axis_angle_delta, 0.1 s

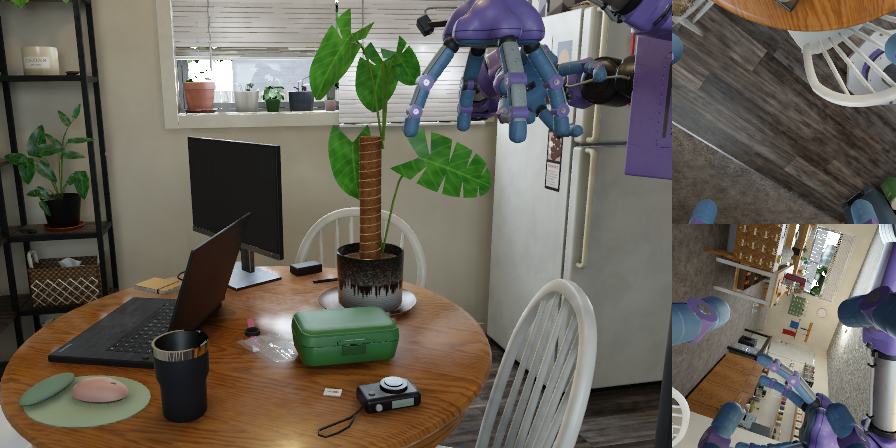R 459 -104 1290, 41 90 -17, 52 -7 85, 119, tips 0 -70 179, 69 0 179, 0 69 179, -69 0 179. L 724 -45 1252, 0 -1 -100, -50 -86 0, 195, tips 0 110 179, 110 0 179, 0 -110 179, -110 0 179. Camera 1389 515 1299, -56 -80 -22, -81 58 -1

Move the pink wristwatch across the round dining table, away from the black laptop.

right position: 1.4 -0.1 -0.5; rotation: 0.77 -0.44 -0.46 7.7; gripper: 12.0; thumb: 0.0 0.0 0.0; index: 0.0 0.0 0.0; middle: 0.0 0.0 0.0; ring: 0.0 0.0 0.0
left position: 0.0 0.0 0.0
